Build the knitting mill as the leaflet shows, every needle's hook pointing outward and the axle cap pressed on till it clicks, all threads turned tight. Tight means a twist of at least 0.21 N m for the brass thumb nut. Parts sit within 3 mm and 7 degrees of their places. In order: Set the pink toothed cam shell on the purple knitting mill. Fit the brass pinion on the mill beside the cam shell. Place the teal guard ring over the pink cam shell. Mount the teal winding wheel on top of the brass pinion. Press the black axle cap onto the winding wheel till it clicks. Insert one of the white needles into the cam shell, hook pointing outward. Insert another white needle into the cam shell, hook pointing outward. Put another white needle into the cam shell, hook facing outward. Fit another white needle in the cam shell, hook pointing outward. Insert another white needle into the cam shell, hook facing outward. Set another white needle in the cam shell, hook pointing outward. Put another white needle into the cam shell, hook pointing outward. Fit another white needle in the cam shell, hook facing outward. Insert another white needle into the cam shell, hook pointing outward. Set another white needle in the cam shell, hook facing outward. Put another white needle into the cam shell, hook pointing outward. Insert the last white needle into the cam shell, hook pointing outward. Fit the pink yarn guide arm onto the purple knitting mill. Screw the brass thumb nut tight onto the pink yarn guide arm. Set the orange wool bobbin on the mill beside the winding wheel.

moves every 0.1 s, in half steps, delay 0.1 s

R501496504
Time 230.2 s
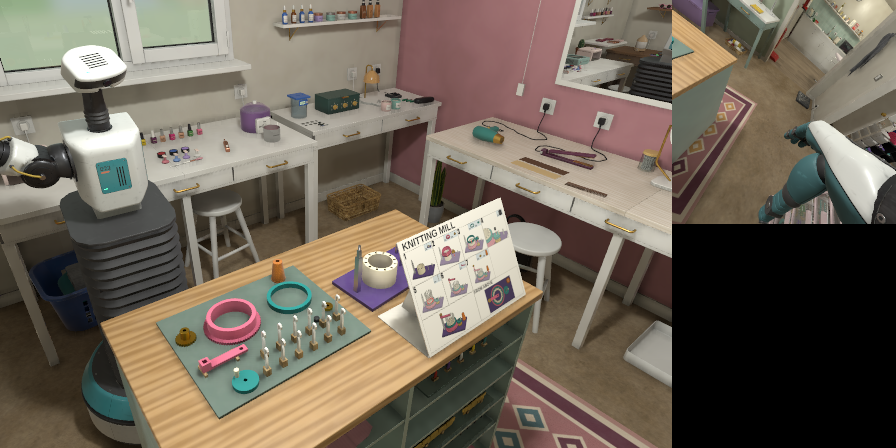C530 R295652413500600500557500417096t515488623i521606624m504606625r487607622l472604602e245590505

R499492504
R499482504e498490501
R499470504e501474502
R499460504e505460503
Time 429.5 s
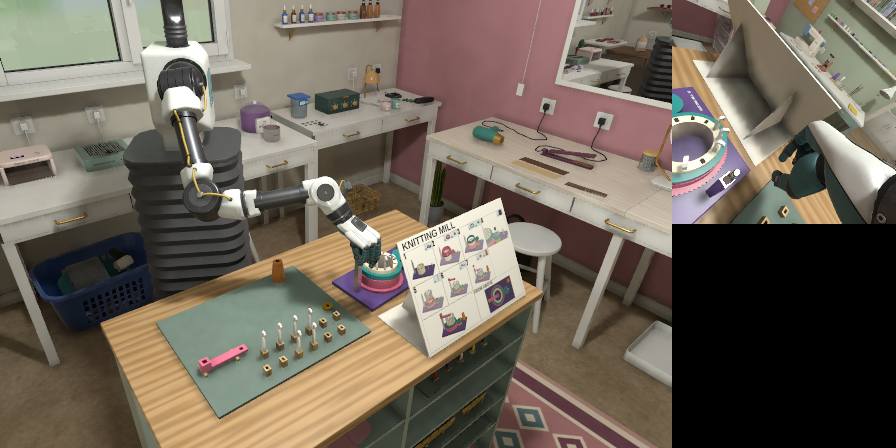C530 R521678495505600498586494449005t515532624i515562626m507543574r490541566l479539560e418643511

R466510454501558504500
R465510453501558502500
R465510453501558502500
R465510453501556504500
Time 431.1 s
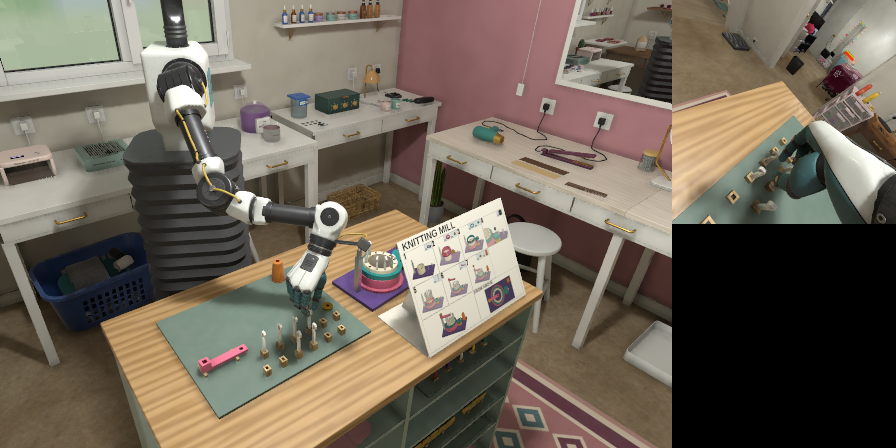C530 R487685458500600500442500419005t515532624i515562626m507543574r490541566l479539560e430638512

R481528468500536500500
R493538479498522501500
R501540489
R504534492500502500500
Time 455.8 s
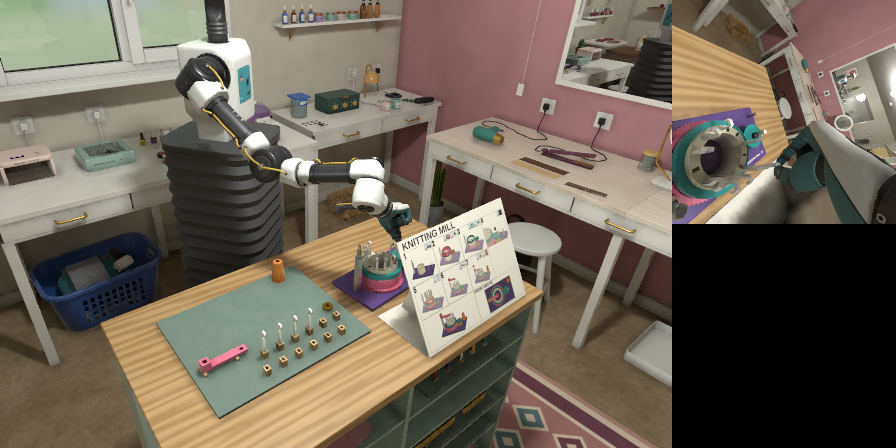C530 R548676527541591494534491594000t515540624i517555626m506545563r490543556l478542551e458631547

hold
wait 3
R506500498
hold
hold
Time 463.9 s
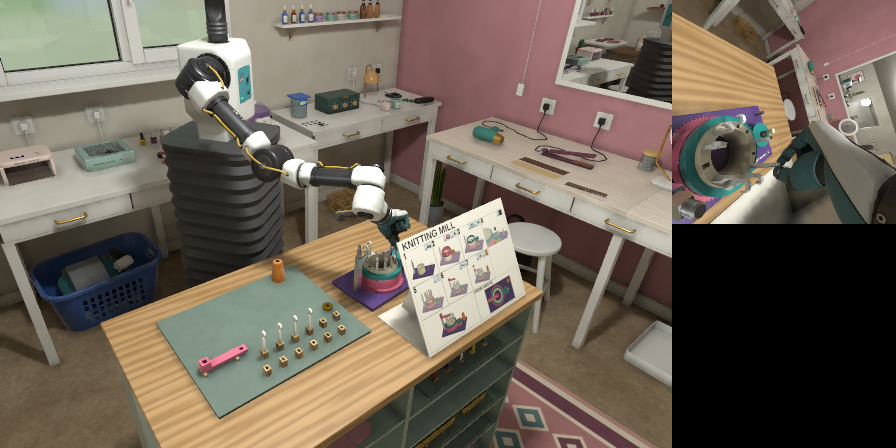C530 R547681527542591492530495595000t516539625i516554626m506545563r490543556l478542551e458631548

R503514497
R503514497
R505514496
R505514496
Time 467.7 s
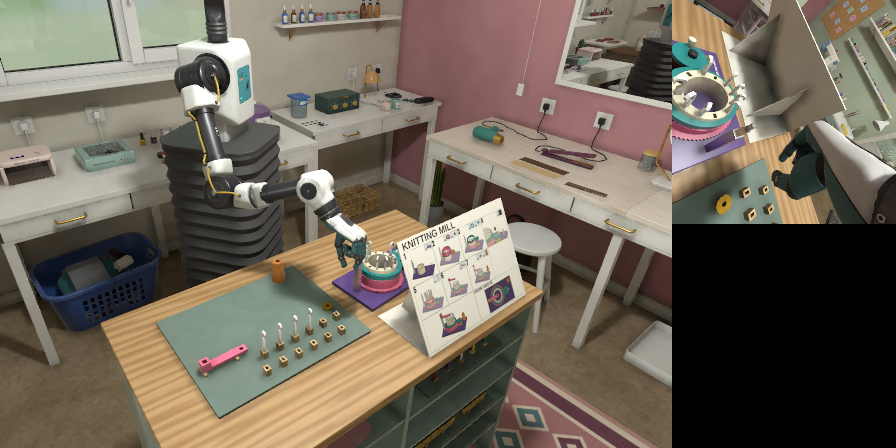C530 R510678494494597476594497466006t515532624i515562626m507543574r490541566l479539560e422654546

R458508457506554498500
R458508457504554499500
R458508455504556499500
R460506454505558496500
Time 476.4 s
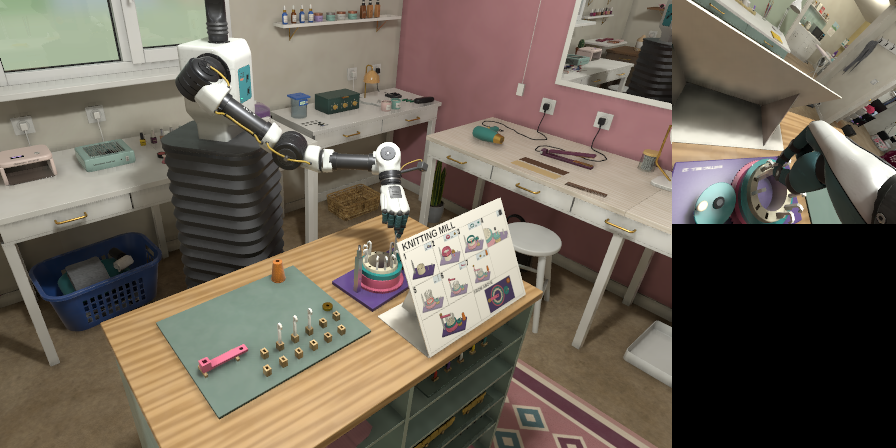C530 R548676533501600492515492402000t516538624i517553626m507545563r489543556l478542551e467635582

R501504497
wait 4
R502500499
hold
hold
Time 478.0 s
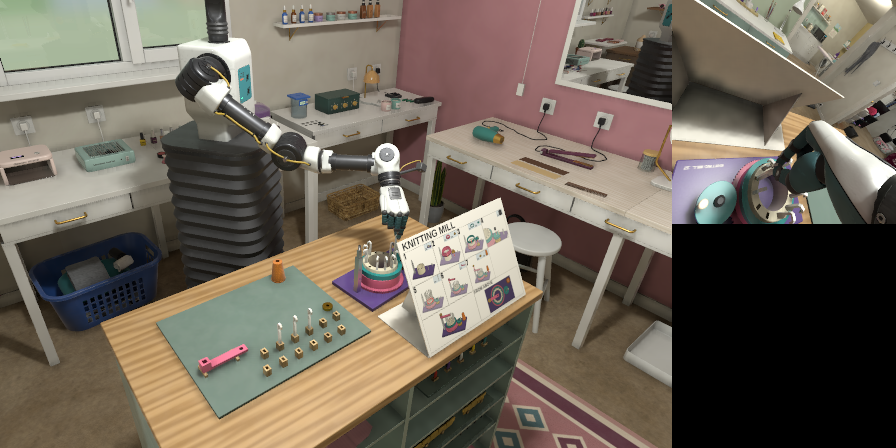C530 R548676533501600492517492402000t516538624i517553626m507545563r489543556l478542551e466636582

hold
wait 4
R503504497
hold
R501506497
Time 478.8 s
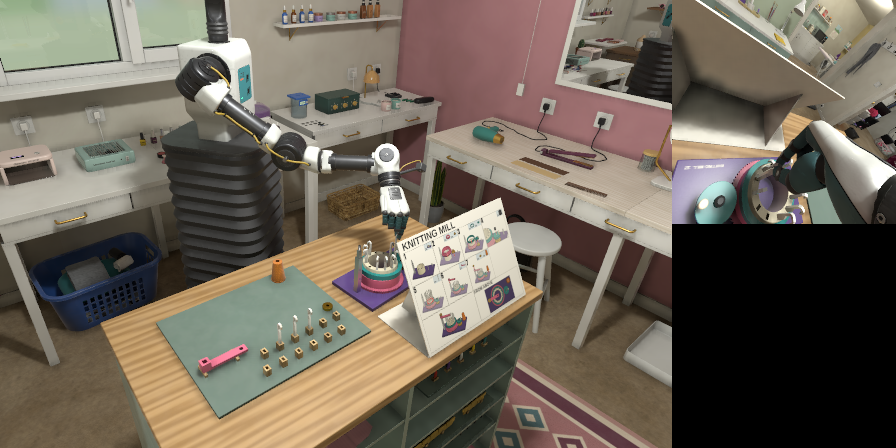C530 R548676533501600492518492402000t516538624i517553626m507545563r489543556l478542551e466636582

R501506497
R501508497
R503508497
R503510497
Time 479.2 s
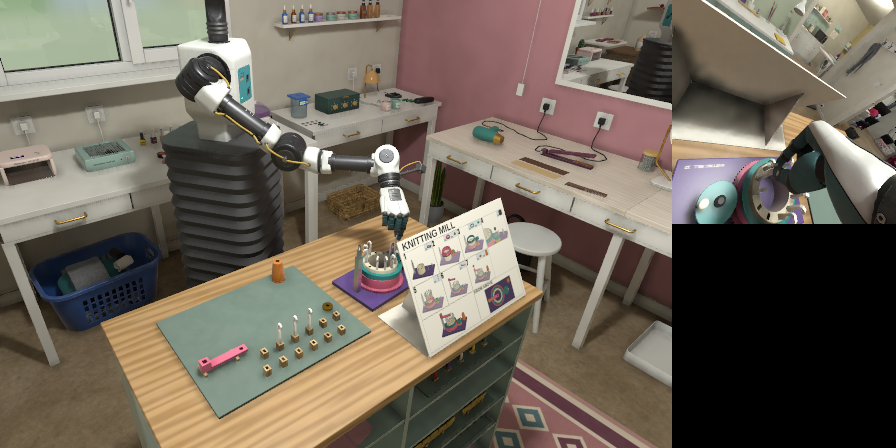C530 R548677533501600492518492402000t516538624i517553626m507545563r489543556l478542551e466636582

R503510497
R501510497
R501512497
R502514499497498499500
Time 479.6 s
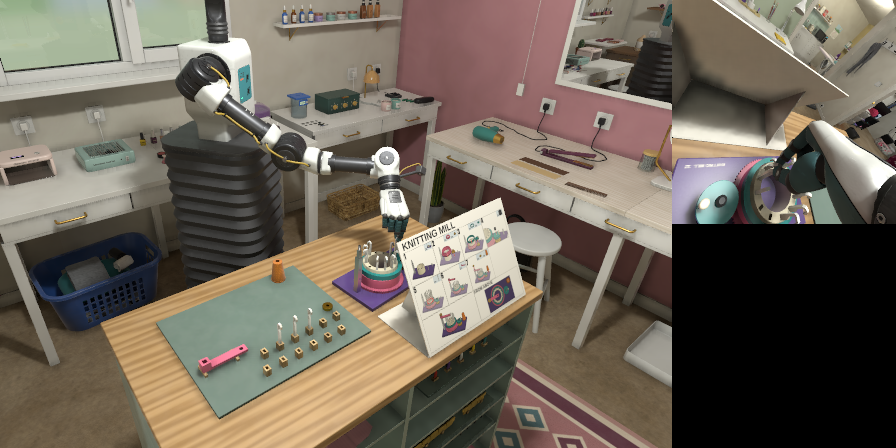C530 R548679533501600492518492402000t516538624i517553626m507545563r489543556l478542551e466636582

R502514499
R502512499
R501512497
R501512497
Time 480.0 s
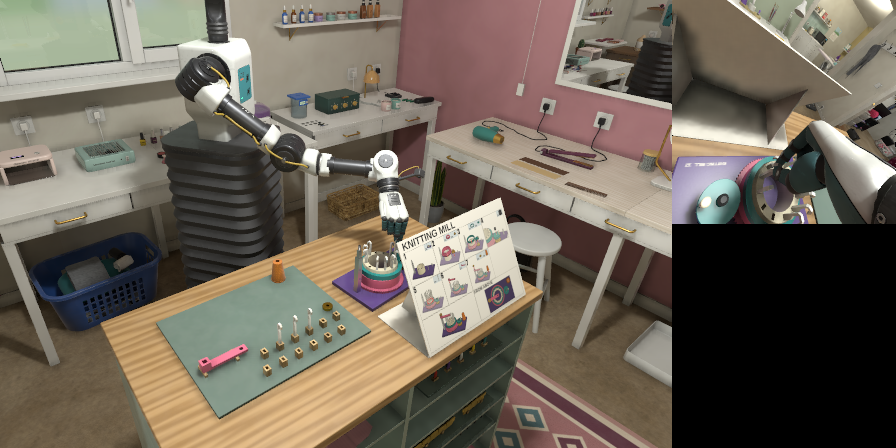C530 R548682533502600491519491402000t516538624i517553626m507545563r489543556l478542551e465637582

R503512497
R503512497
R501512497
R501514497
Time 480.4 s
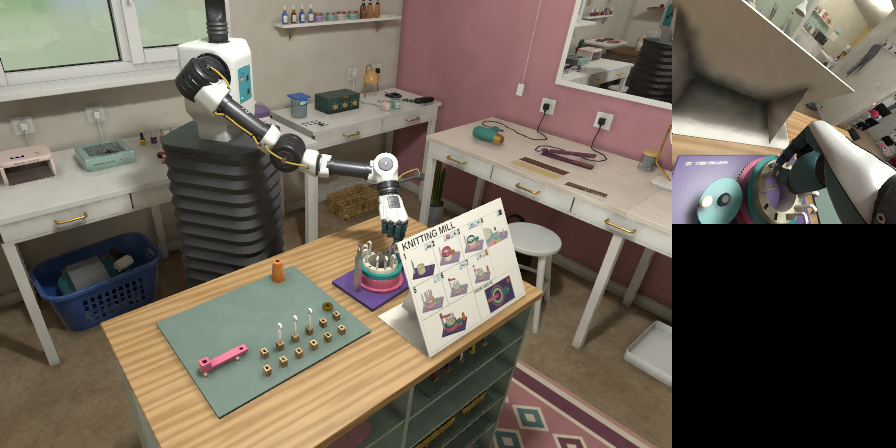C530 R548684533502600491519491402000t516538624i517553626m507545563r489543556l478542551e466637582

R503514497
R503512497
R504512499
R502510499
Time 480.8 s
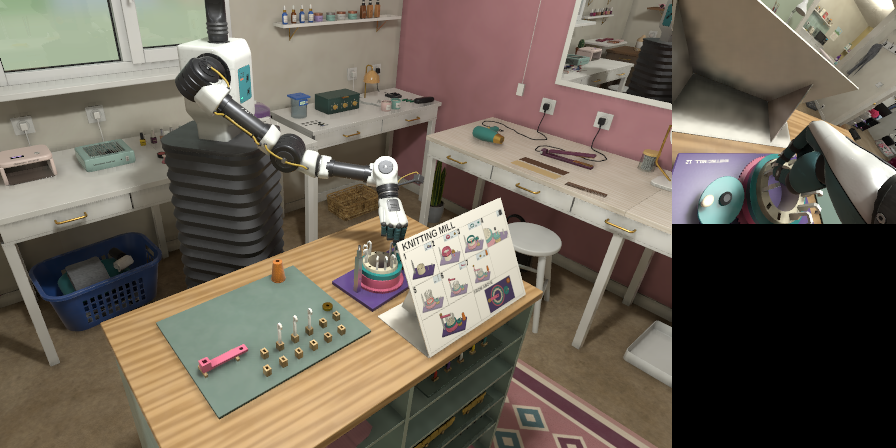C530 R548686533502600491519491402000t516538624i517553626m507545563r489543556l478542551e466637582

hold
hold
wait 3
R503506497
hold
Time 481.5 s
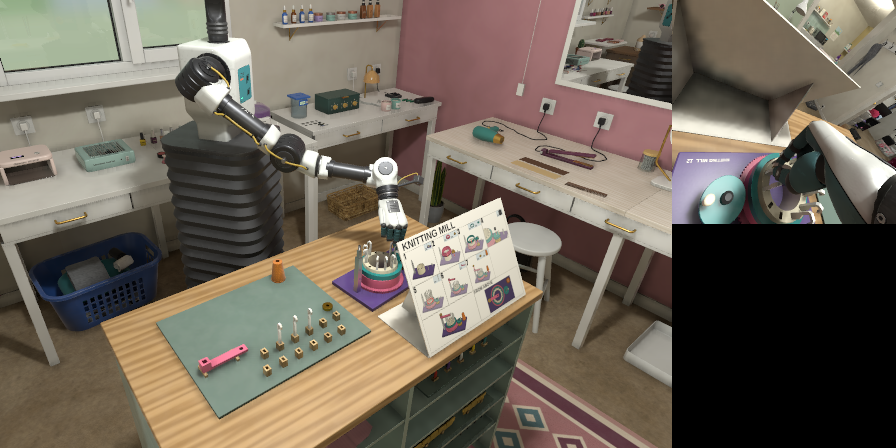C530 R548687533502600491519490402000t516538624i517553626m507545563r489543556l478542551e465637582

R501506497
R501502497
hold
hold
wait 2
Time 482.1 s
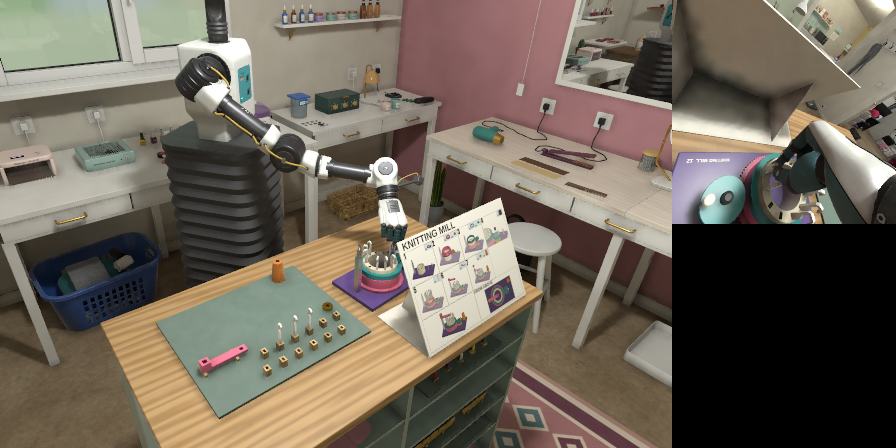C530 R548687533502600491519491402000t516538624i517553626m507545563r489543556l478542551e466637582

hold
Rt500504499i500495499
Rt500501500i500499500
Rt500498500i500502500
Rt500496500i500504500
Rt500493500i499511500m500499503r500499502l500499501
Rt500493500i498514500m500499506r501497503l500500503
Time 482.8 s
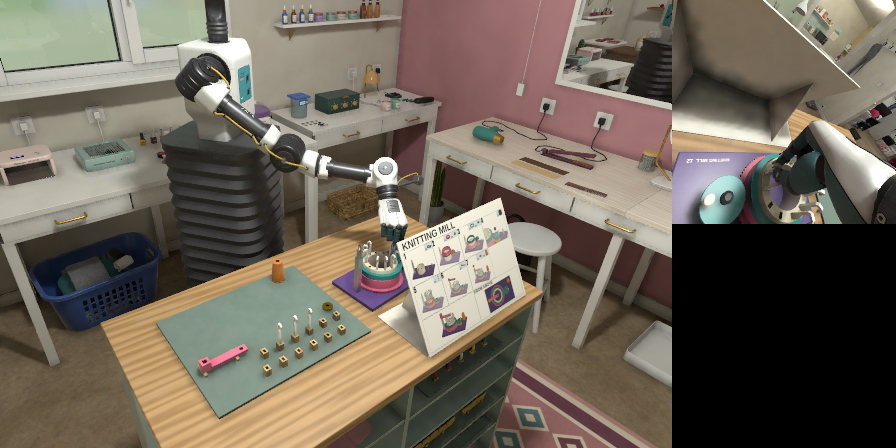C530 R548687533502600491519491402000t516535624i517554626m507545563r490543556l478542551e465637582

Rt500498500i499506498m500500506r500498506l500499503
Rt499499500i500500499m500500507r500499504l501498506
R501490497m500500505
R501466497i499499500m500499503r500500502l500500503
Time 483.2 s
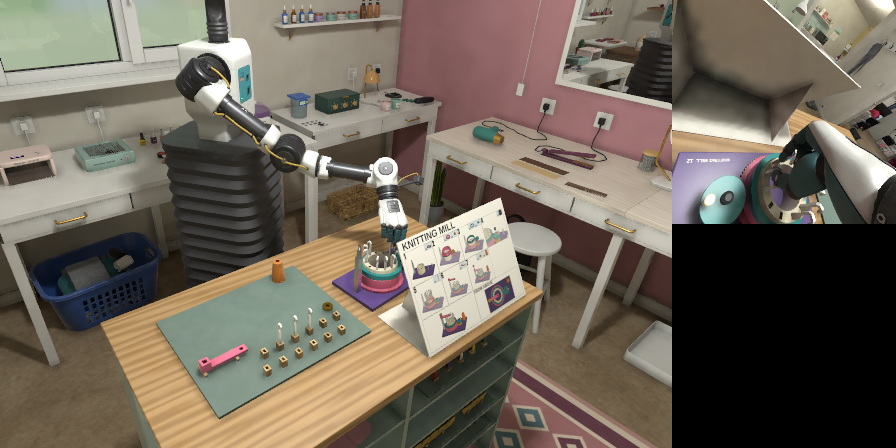C530 R548687533502600491519491402006t516532624i516562625m507544571r490540562l478540556e465637582

R491450484500508500500m500500502r500500502l500500502
R465450459500520500500t500501500i500499500r500500502
R443462437503530501500r500500502
R433478425504536501500r500500502l501500501
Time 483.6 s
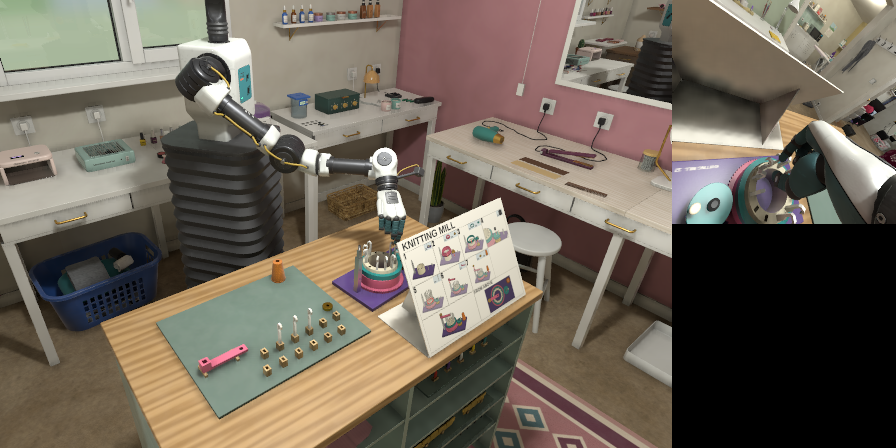C530 R542676528501600491509491401005t515532624i515561625m507544574r490540564l478539559e464639579

R427490421504538501500r500500502
R427496419504540501500
R427498419504540501500
R424502418503540501500
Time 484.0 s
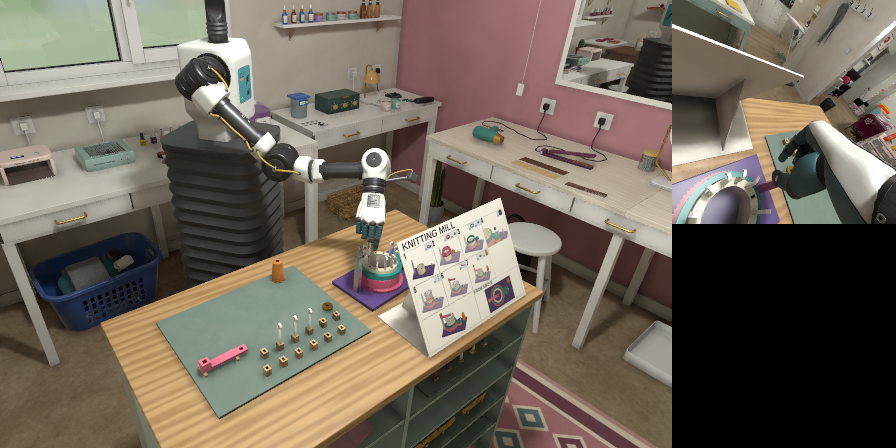C530 R526674512499600494480494402005t515533624i516561626m507544574r490540566l479539560e459641568

R424506418503540501500
R427510419504538499500
R427512419504538499500
R425516422504540499500
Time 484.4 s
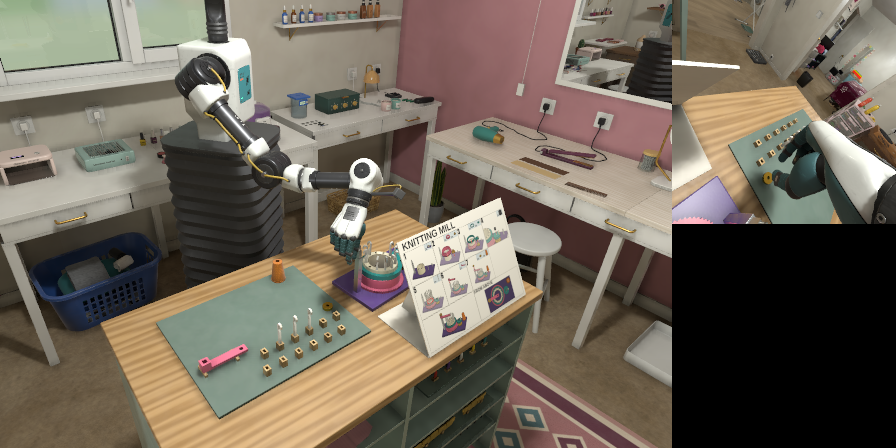C530 R511675497499600496456496410005t515533624i516561626m507544574r490540566l479539560e455642559

R428522423502538499500
R430532424502536499500
R440540434502532499500
R452548444502526499500
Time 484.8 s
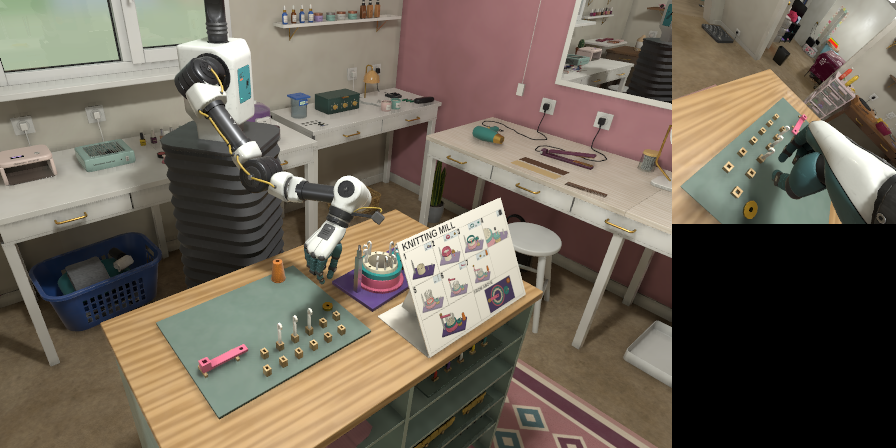C530 R493680479500600499430499429005t515533624i516561626m507544574r490540566l479539560e448639544

R471552463502518499500
R487556479
R499550490
R504538494
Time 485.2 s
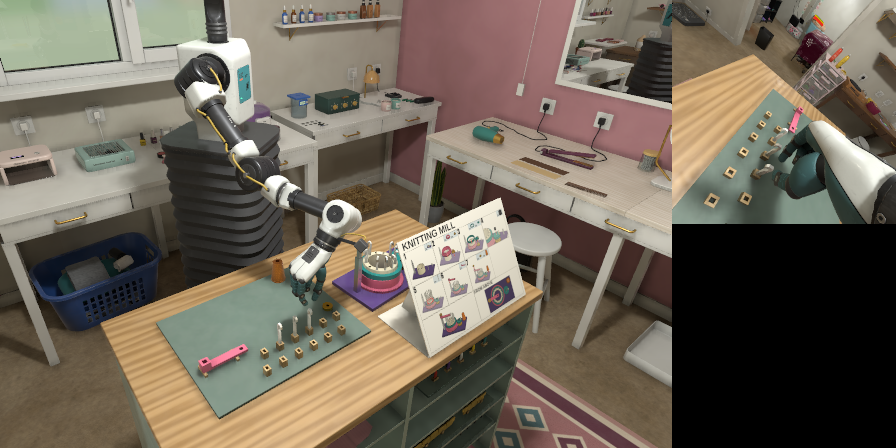C530 R487690473500600500422500437005t515533624i516561626m507544574r490540566l479539560e449637542

R504522494
R504512494
hold
R505504496
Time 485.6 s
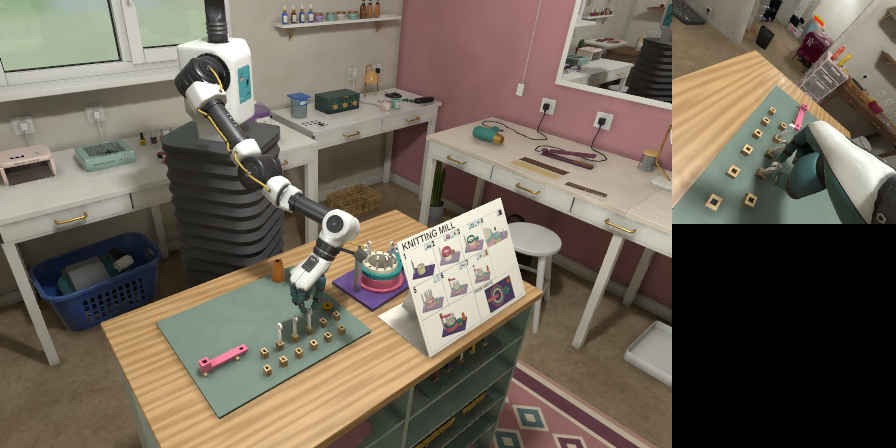C530 R487695472500600500423500437005t515533624i516561626m507544574r490540566l479539560e450636542

hold
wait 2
R506504492
hold
hold
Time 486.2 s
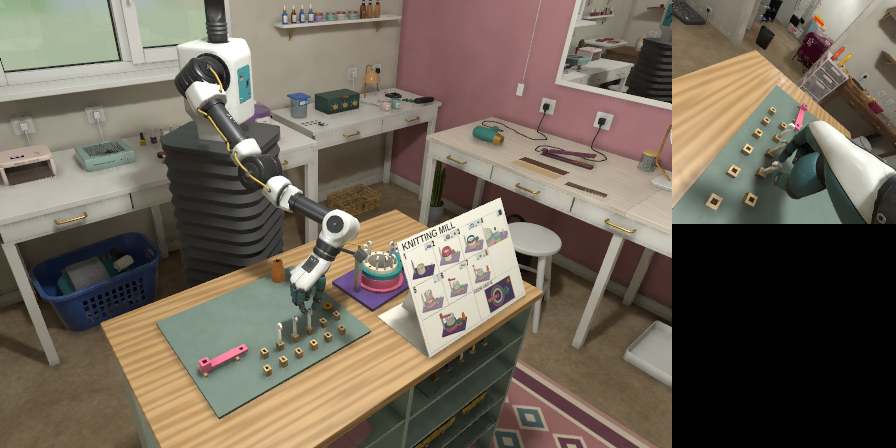C530 R487695472500600500423500437005t515533624i516561626m507544574r490540566l479539560e450636542

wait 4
Rt499504500i500495500
hold
Rt500504500i501494500
Rt500504500i501494500
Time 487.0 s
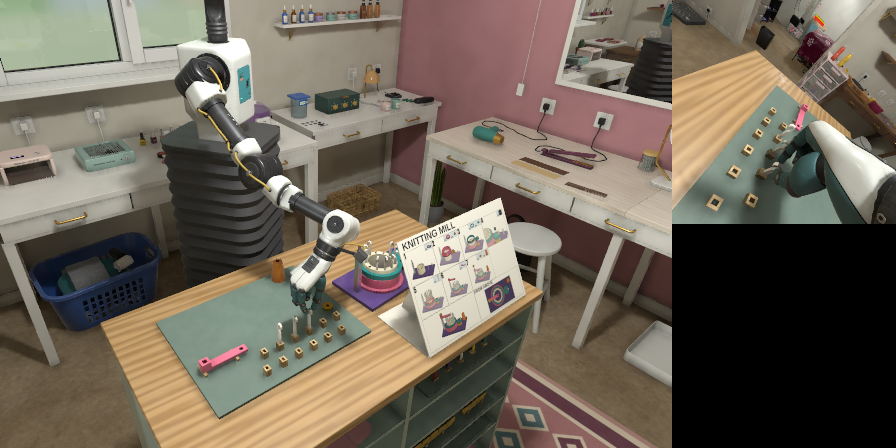C530 R487695472500600500423500437000t515535624i516558626m507544574r490540566l479539560e450635542

Rt500504500i501494499
Rt500501500i500497499
Rt501505498i501494498m500500499r500500499l500500499
Rt501509497i501491497m500500497r500500497l500500497
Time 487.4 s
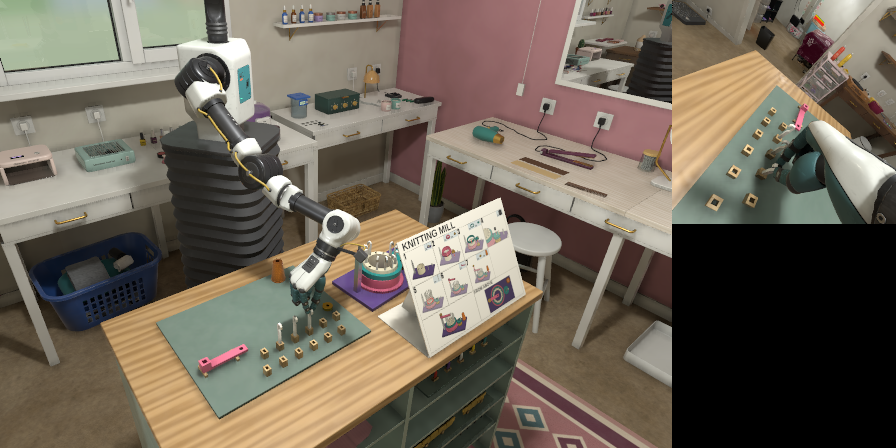C530 R487695472500600500423500437000t515537625i516554626m507544574r490540566l479539560e450635542

Rl501500497
Rt501509497i502491497m500500497r500500497
Rm500500497r500500497l501501498
Rm500500497l500500498
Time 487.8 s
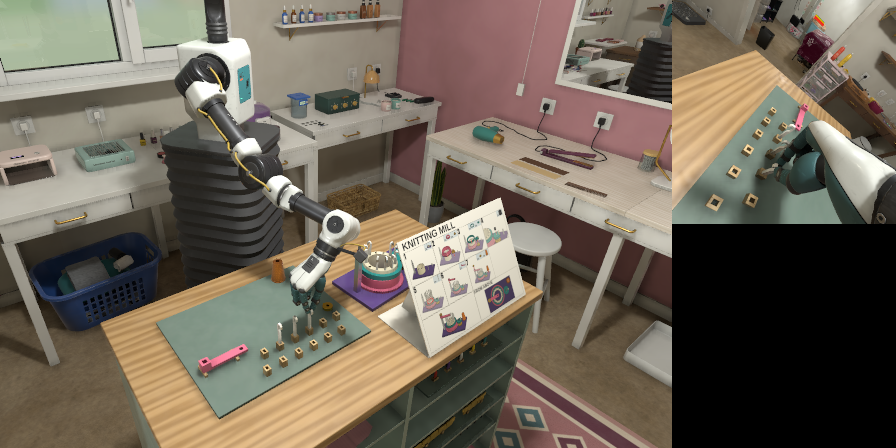C530 R487695472500600500423500437000t515538624i516553626m507544571r490540563l479539557e450635542

Rm500500497r500500497l500500498
R505490496m500500497l500500498
R505470496m500500497r500501497l500501498
R518452503500492500500
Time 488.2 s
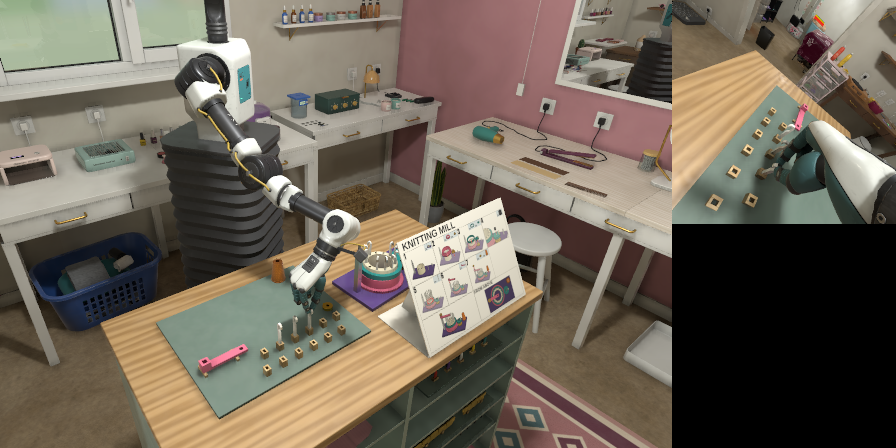C530 R487694472500600500423500437000t515538624i517553626m507544567r490540560l479540554e450636542

R542440513500474500500m500500497r500501498l500501498
R563442525499458503500
R575448534499450503500
R577456540499446503500t502508498m500501499r500501499l500501499
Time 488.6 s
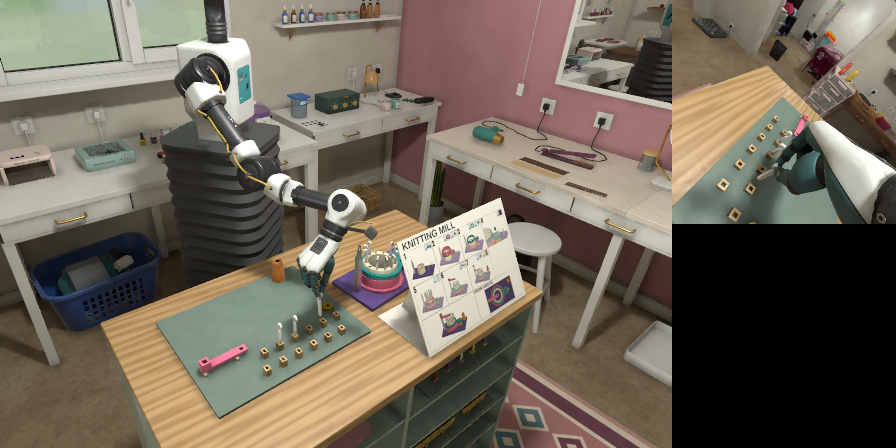C530 R495682476500600499435499424000t515538624i517553626m507544563r490541557l478541552e450638544

R573462541498446501500
R570464544498446501500
R564466546498446501500r499502499
R561468549497446499500
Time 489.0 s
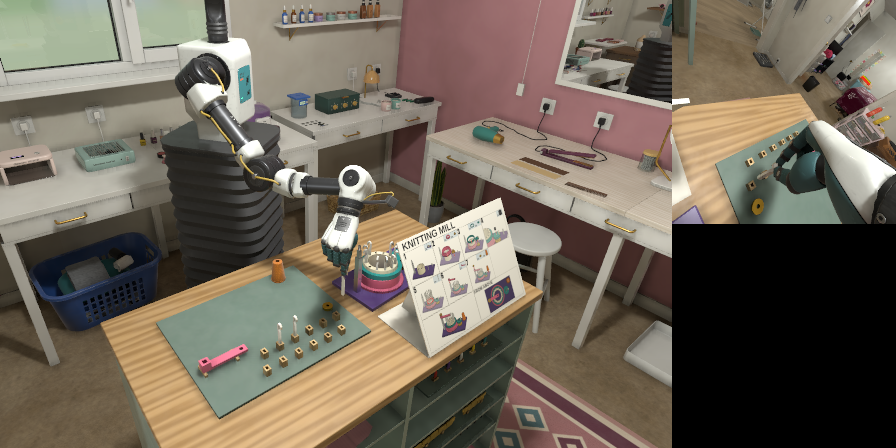C530 R510672485499600498470497405000t515538624i517553626m507545562r490542556l478542551e452641552

R558470553497446499500
R554472556498446501500
R551474559500446500500
R547478560499446498500
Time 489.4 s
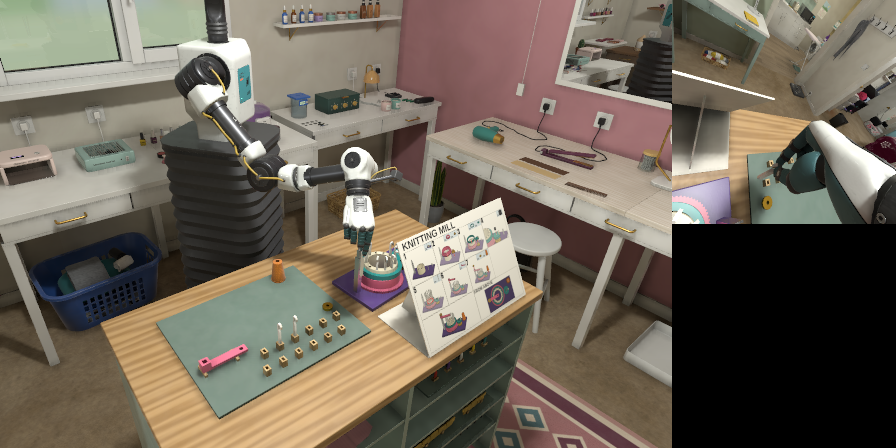C530 R524664499500600495516495401000t515538624i517553626m507545562r490543556l478542551e453644560

R544482561499446498500
R539486567497446499500
R537488568497446499500
R533494569499446498500
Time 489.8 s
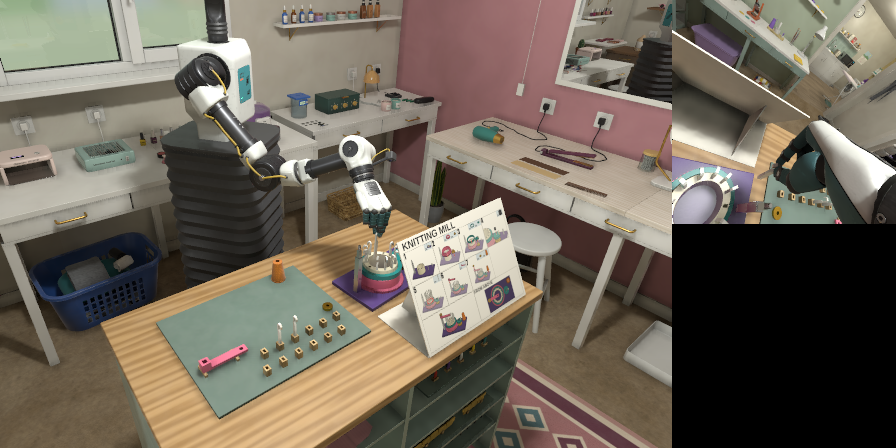C530 R532660512503600494549494413000t515538624i517553626m507545562r490543556l478542551e453646566

R528498573499446498500
R525508574499448498500
R523520575500448500500
R518534566502454499500
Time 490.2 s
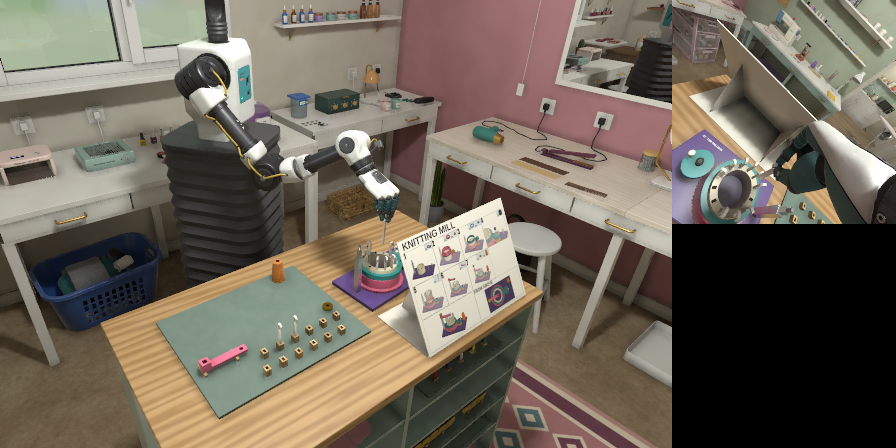C530 R538660528506600495579492439000t515538624i517553626m507545562r490543556l478542551e452649574

R511548551501464497500
R507554534501476497500t503509497
R506554517502488499500
R504546505500496500500
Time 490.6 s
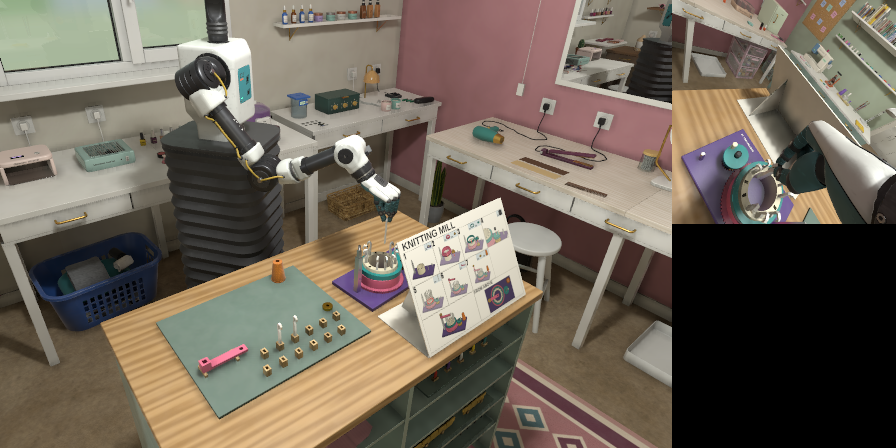C530 R540668541508600497593491464000t515538624i517553626m507545562r490543556l478542551e448653579

R502536499
R501522497
hold
hold
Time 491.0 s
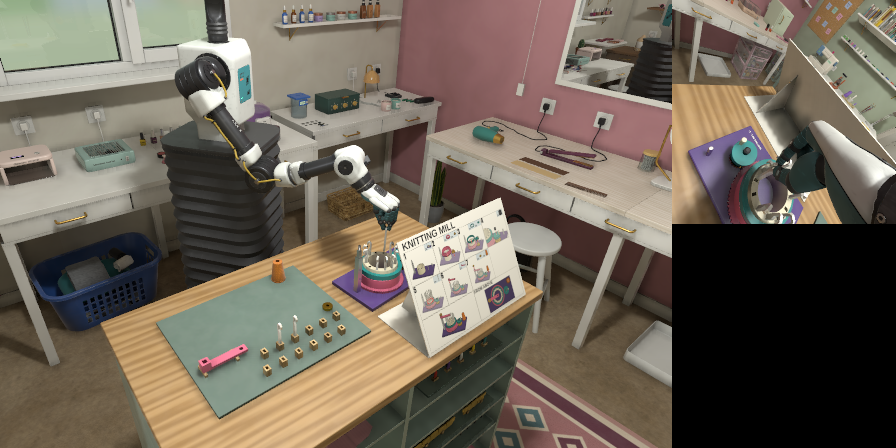C530 R541676542508600497593491465000t516538624i517554626m507545562r490543556l478542551e446654580

hold
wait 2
R499502498
hold
hold
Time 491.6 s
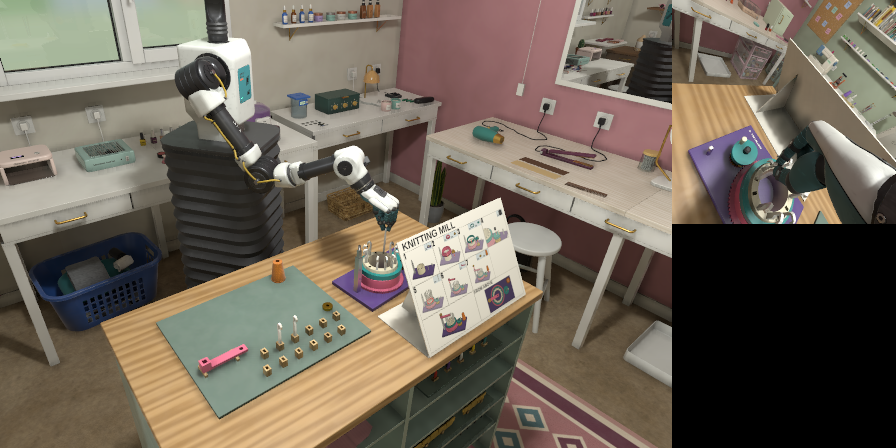C530 R540676542508600497593491465000t516538624i517554626m507545562r490543556l478542551e445654580

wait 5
R503502497500502500500
R503506497
R501508497
R501508497
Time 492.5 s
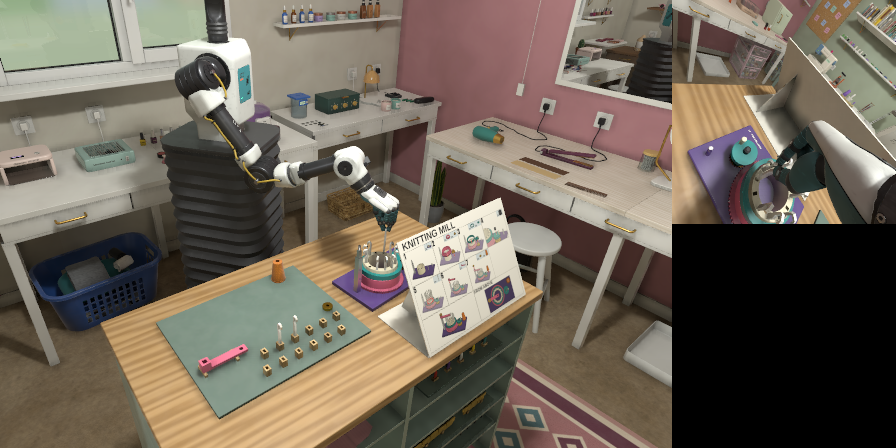C530 R540677542508600496593491464000t516538624i517554626m507545562r490543556l478542551e445655580

R501508497
R501510497
R501510497t501508497
R503510497
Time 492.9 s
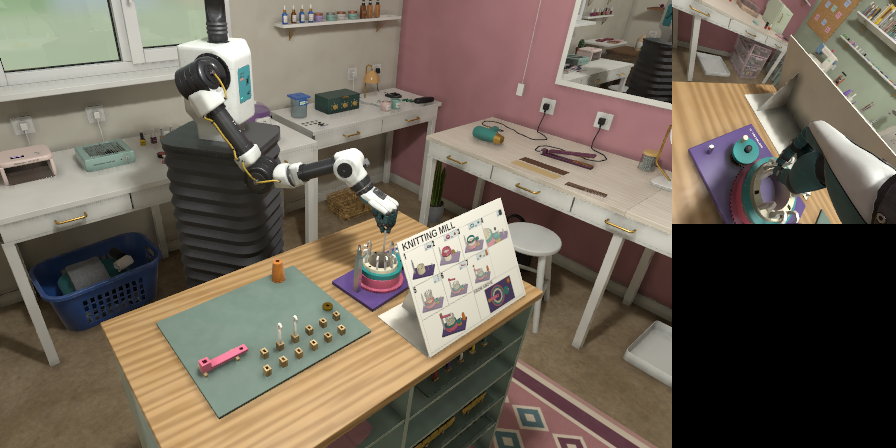C530 R540678542508600496593491464000t516538624i517554626m507545562r490543556l478542551e445655580

R503510497
R501512496502500499500
R501512496
R501512497
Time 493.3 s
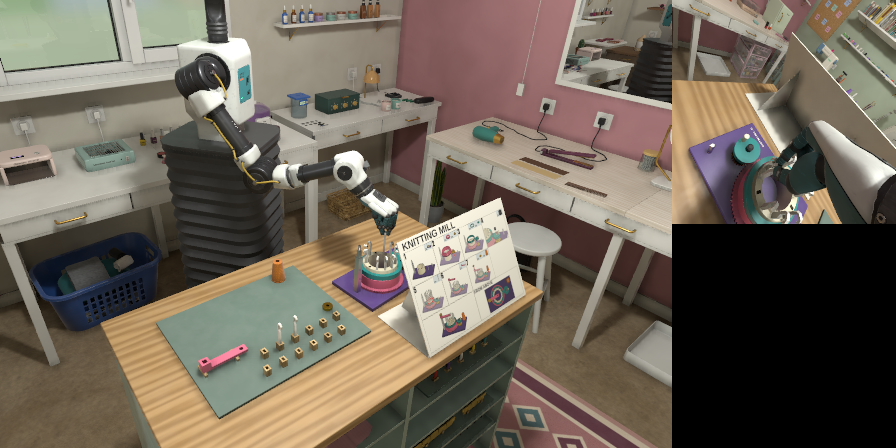C530 R540680542508600497593491464000t516538624i517553626m507545562r490543556l478542551e444655580

R501512497
R501514497
R501514497
R501514497
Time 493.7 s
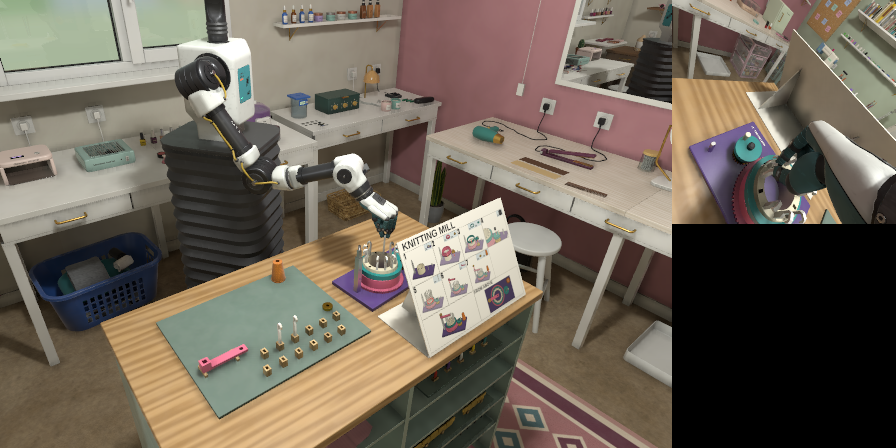C530 R540682542509600497593491464000t516538624i517553626m507545562r490543556l478542551e444656580

R501512497
R501512497
R501512497
R503512497
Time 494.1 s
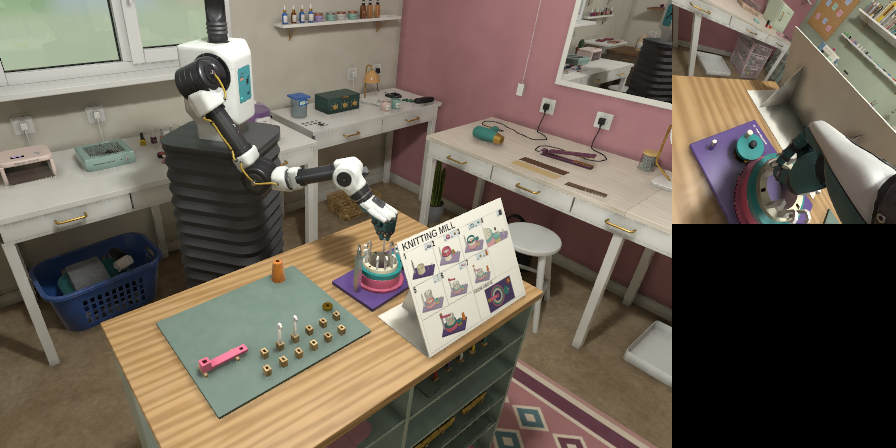C530 R540685542509600497593491464000t516538624i517553626m507545562r490543556l478542551e443656580

R503512497
R501510497
R501506497
hold
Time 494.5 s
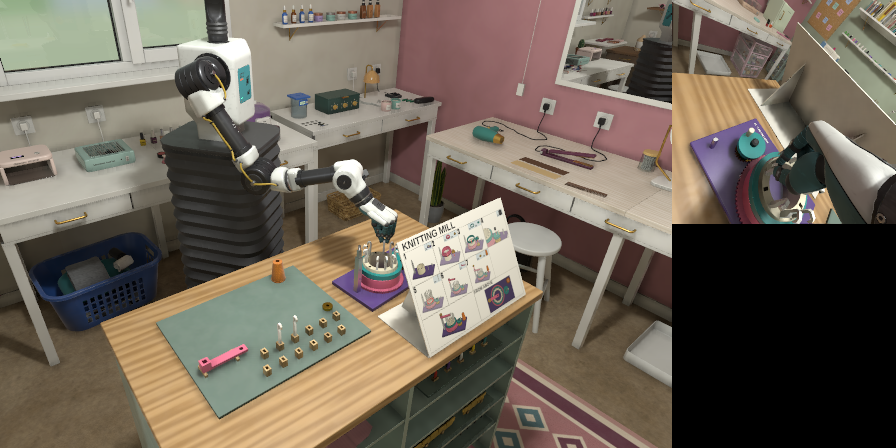C530 R540687542509600497593491464000t516538624i517553626m507545562r490543556l478542551e443656580

hold
Rt501504499i500495498
Rt500501500i500499500
Rt500498500i500502500
Rt500496500i500504500
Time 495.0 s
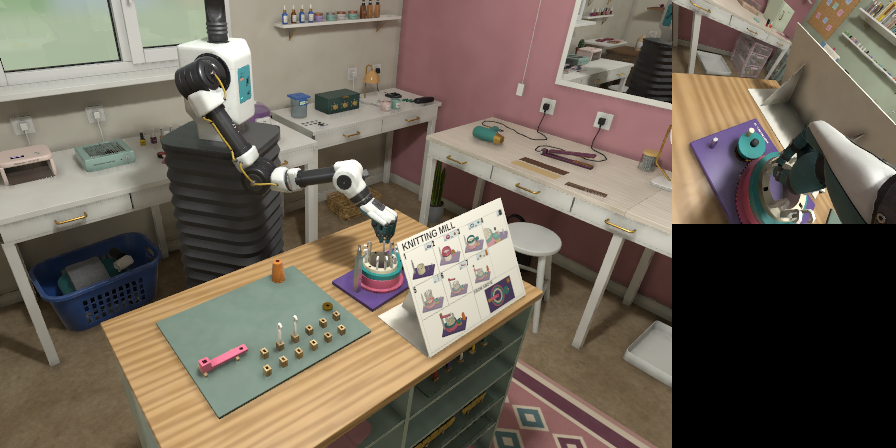C530 R540687542509600497593491464000t516538624i517554626m507545562r490543556l478542551e443656580

Rt500493500i499508499m500499503r500499502l500499501
Rm500497504r501496504l501498505
Rt500499500i499504500m500500505r500499505l500499503
Rm500500504r500499503l501499505
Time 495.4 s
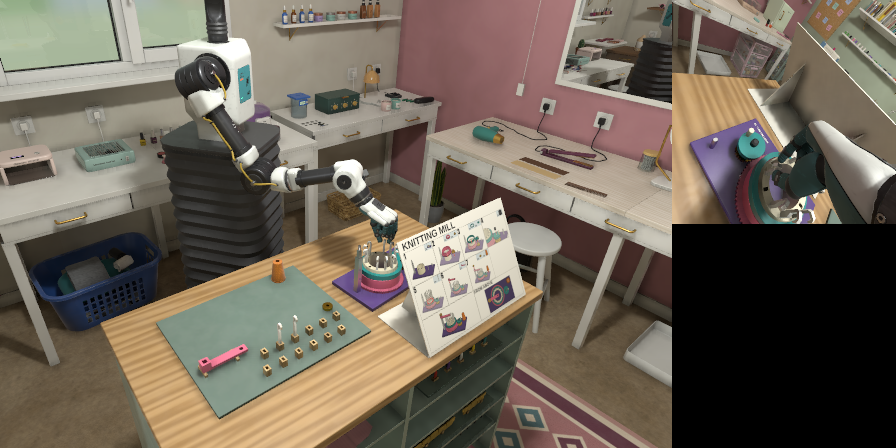C530 R540687542509600497593491464006t515531624i516562625m507543566r490541559l478540554e443656580

R501490497m500500503r500501504l501499504
R501466497m499501504
R486452490500512500500m499501504r500500503l500499502
R456458475501530502500r500500502
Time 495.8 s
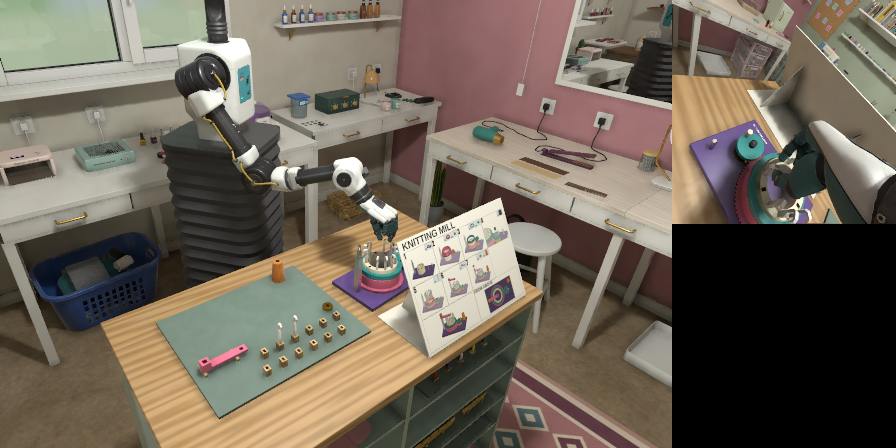C530 R540683542509600497593491464005t516533624i516562626m507543570r490541563l479539558e443656580

R428474461503546501500m500500502
R420490451501552502500r500499501
R418500445501556504500m500500501r500499501
R421504440503558503500
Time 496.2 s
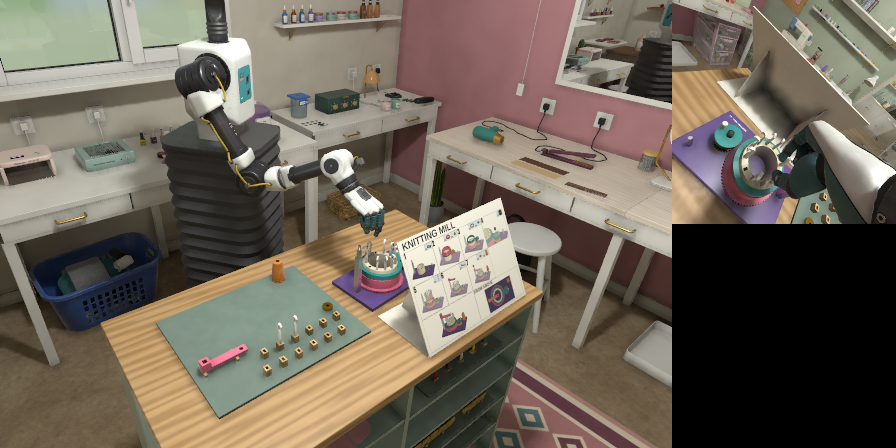C530 R527676535507600495578491438005t516533624i516562626m506544573r490541565l478539559e437659581

R427508438503558503500
R430510435501558504500
R433508432501558504500
R436510429501558504500
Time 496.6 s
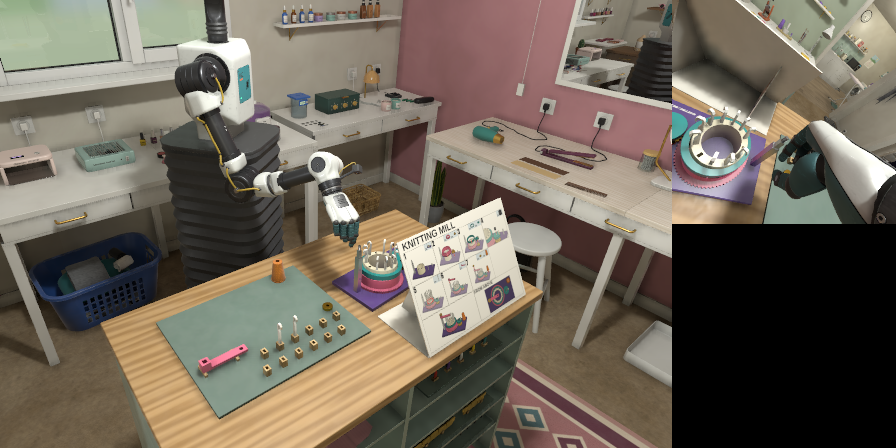C530 R508677520504600495540494409005t516533624i516562626m506544574r490540566l478539559e429662573

R441512425503558503500
R445512423503558503500
R448512418503558501500
R451514417503558501500
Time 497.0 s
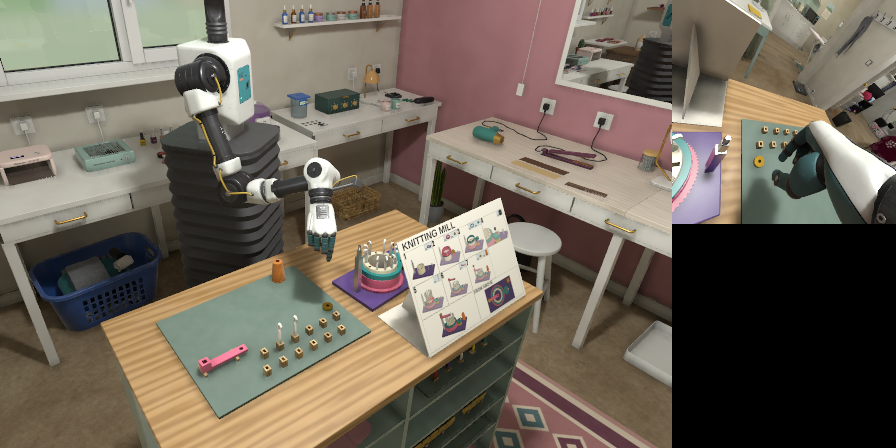C530 R496679507501600496504496400005t516533624i516562626m506544574r490540566l478539559e427660564

R456514413503556501500
R461516410503556501500
R465518408503556501500
R469518407500556500500
